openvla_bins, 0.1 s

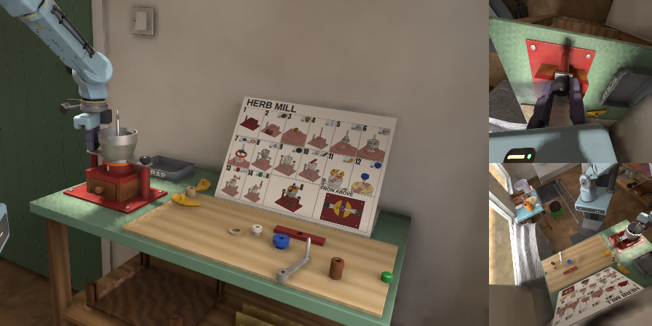R -409 -55 1090, -8 95 30, 7 -29 95, 25. Base. Camera 429, 7 -95 -30

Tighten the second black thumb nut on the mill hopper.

130 129 127 125 171 141 1 128 128 128
